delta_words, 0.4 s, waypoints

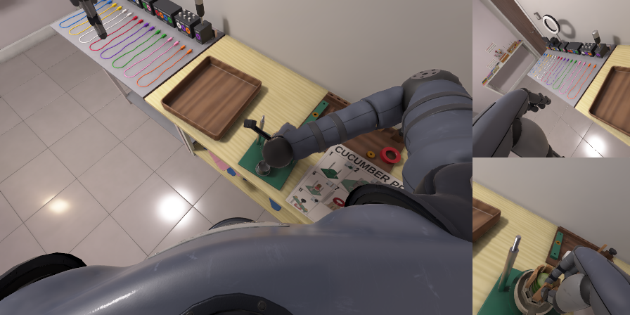R 143 596 328, -7 97 22, 67 -11 74, 0, tips 16 37 124, 16 55 126, 7 45 65, -10 42 58, -21 41 53. L -272 230 404, 0 100 1, 46 0 -89, 96, tips 15 12 123, 21 -106 124, 4 -106 125, -13 -107 122, -28 -104 102. Base. Head -12 66. Camera 754, 0 91 41, 100 0 0

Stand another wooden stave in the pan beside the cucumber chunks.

R left 1 down 5 near 3 ccw 4t500507498i501492497m500500500r500500501l500501500 L right 0 B500500500
